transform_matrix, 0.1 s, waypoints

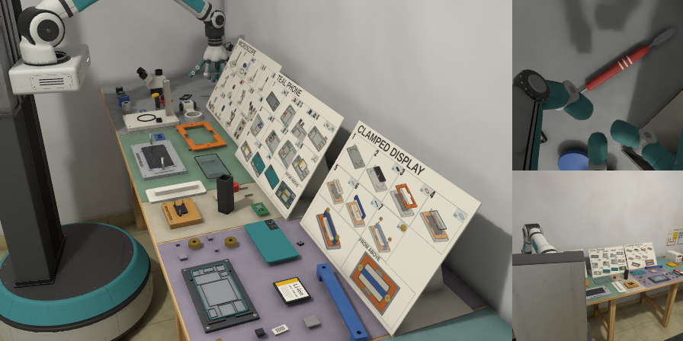R 638 337 73, 0 0 -100, -16 -99 0, 24, tips 0 -20 132, 113 -37 129, 12 16 132, -12 16 133, -111 -36 131. Base. Camera 463 -1791 747, 14 88 -46, 99 -16 -1
matrix: 0.987 -0.162 -0.002 0.638 -0.162 -0.987 -0.001 0.337 -0.002 0.001 -1.000 0.073; gripper: 0.024; thumb: 0.000 -0.020 0.132; index: 0.113 -0.037 0.129; middle: 0.012 0.016 0.132; ring: -0.012 0.016 0.133; little: -0.111 -0.036 0.131
base: 0.000 0.000 0.000

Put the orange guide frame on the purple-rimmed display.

matrix: 0.987 -0.162 -0.002 0.620 -0.162 -0.987 0.000 0.330 -0.002 0.001 -1.000 0.091; gripper: 0.034; thumb: 0.000 -0.025 0.132; index: 0.114 -0.037 0.128; middle: 0.015 0.021 0.132; ring: -0.015 0.020 0.133; little: -0.113 -0.036 0.129
base: 0.000 0.001 0.000
